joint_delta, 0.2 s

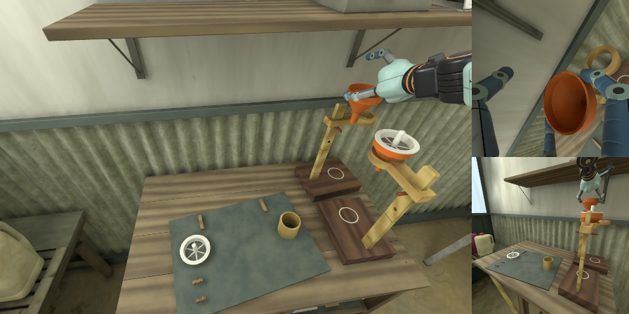R joints 4 15 84 64 26 108, 705 45 480, 83 33 -45, -42 -15 -89, 107, tips 0 -68 146, 51 28 148, -52 28 148. Torso joints 282. Base. Head 16 43. Camera 52 233 738, 70 20 -68, 28 -96 0

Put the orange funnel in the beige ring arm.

R502523465479474560485t500500500i492499500m508498500 E500501
